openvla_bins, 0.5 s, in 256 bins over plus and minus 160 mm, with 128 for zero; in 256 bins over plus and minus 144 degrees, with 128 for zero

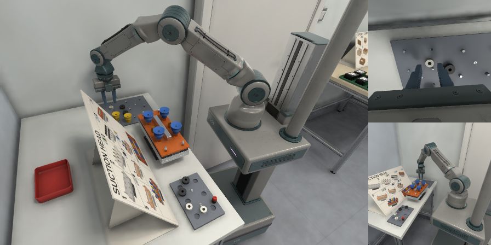R -355 -102 997, -7 77 63, 87 -26 41, 33. Base. Camera 621, 7 -77 -63

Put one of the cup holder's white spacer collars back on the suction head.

126 143 140 128 128 128 76 128 128 128
